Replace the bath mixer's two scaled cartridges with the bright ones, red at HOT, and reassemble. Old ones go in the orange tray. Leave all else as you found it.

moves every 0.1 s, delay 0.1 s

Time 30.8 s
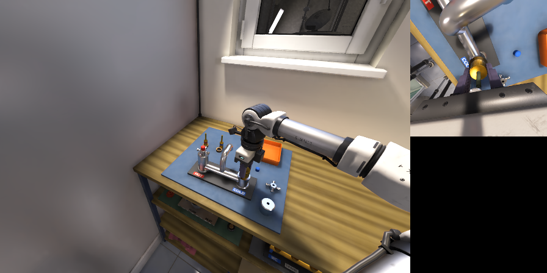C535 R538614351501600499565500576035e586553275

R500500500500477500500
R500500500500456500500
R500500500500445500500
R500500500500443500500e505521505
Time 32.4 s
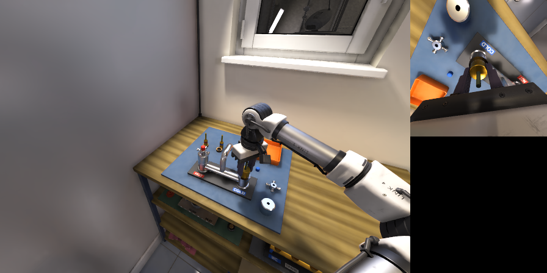C535 R538614351500600499421500438035e589569279

R502500498500443499500e502504498
R502500499500443499500e501495496
R502500499500443499500
R502500499500443499500
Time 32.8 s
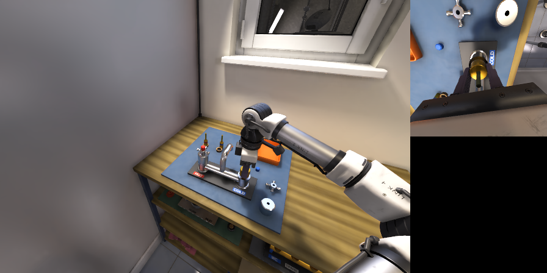C535 R538614351500600499504499400035e589569279

R502500499500443500500e501496496
R502500499500443500500
R502500500501443500500
R502500500501442500500e501499497
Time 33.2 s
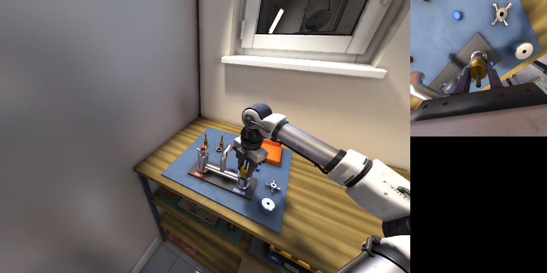C535 R538614351500600499576499436035e589571279

R502500500501442500500e500493496
R502500500500443500500
R502500500500443500500
R501500500500447500500
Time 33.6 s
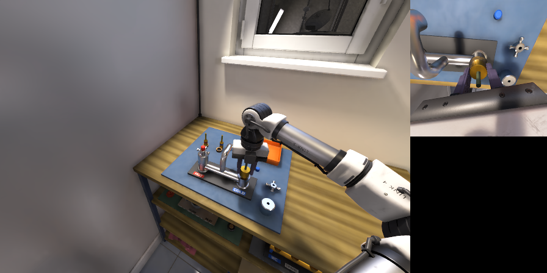C535 R538614351500600499600500503035e589571279

R501500500500466500500
R501500500500487500500
hold
hold
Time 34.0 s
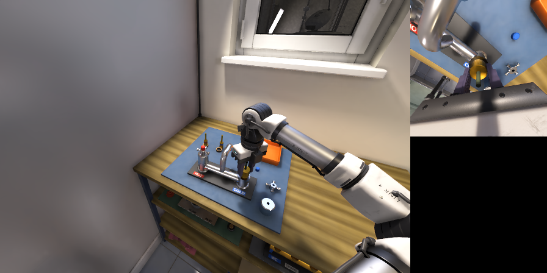C535 R538614351501600499590500543035e590573280

R501500500500500500512
hold
hold
hold
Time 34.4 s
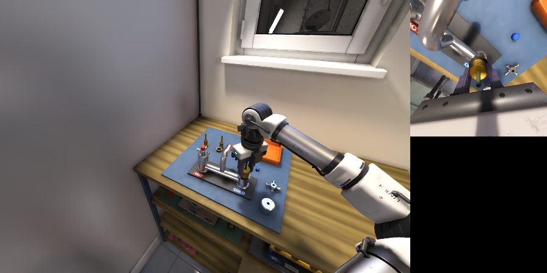C535 R538614351501600499590500544047e590573280

hold
hold
R500500500500504500500
R500500500500524500500
R500500500500545500500
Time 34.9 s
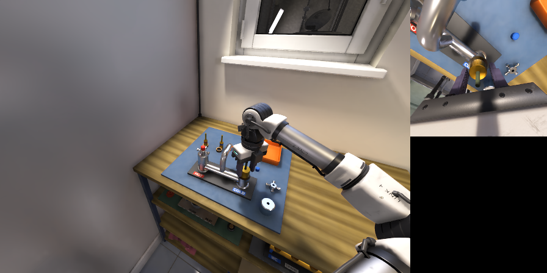C535 R538614351501600499595500530047e590572279

R499500500500555500500
R499500500501557500500
R500500500501557500500
R500500500500557500500
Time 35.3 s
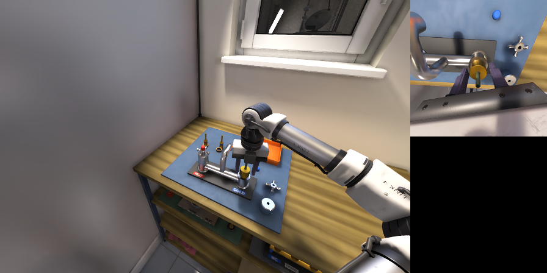C535 R538614351501600500592499461047e589567278

R500500500500557501500e497483496
R500500500500558500500
R500500500500558500500
R500500501501557500500
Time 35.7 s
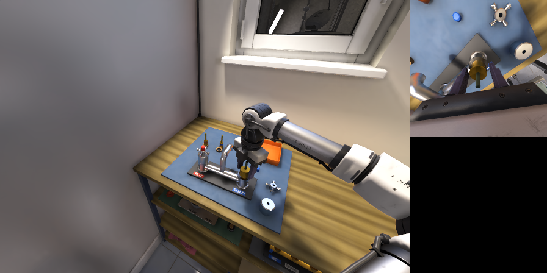C535 R538614351501600499522499403047e588559276

R500500500501557500500
R500500500500557500500e499496499
R500500500500557501500
R500500500500557501500e501501499
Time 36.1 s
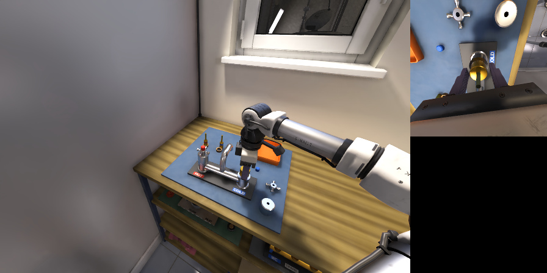C535 R538614351501600499452500412047e587555275

R500499500500558500500e501502500
R500500500500558500500e500500500
R500500500500557500500e500502501
R500500500500557500500
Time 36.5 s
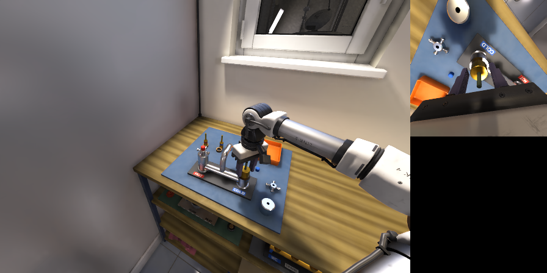C535 R538614351500600499403500477047e587556275

R499500500500557500500e501503501
R500500500500558500500e500501500
R500501500500558500500e501504501
R500500500500557500500e500501500
